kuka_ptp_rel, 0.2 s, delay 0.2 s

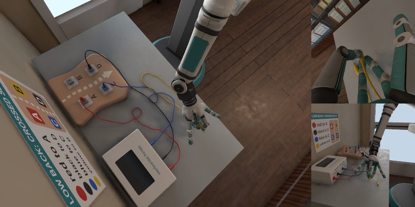R joints -26 64 95 107 41 27, 556 416 61, 13 76 -64, -11 -63 -77, 7, tips 0 -17 146, 93 -30 143, 6 5 147, -6 6 147, -93 -31 144. Torso joints 760. Base. Camera 835 265 804, -29 -10 -95, -64 76 11

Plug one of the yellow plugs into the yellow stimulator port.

PTP_REL {A1 -1.28, A2 -5.33, A3 2.43, A4 -3.36, A5 -8.64, A6 11.56}
GRIP(0.0)
